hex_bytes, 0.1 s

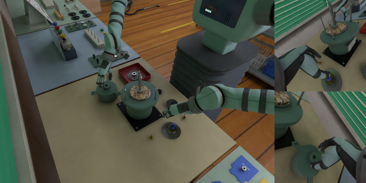R -148 584 615, 0 100 1, -53 1 -85, 52, tips 13 7 104, 20 72 106, 5 72 105. L 151 572 411, -8 95 31, 97 1 24, 36, tips 13 -6 104, 12 -72 105, 6 -37 62. Base. Camera 686, 1 73 69, 100 -2 0

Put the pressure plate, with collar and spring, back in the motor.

8008008008008008005B480080080080080080080080080079682E8847F68068088C5800800800800800800800800800800800800
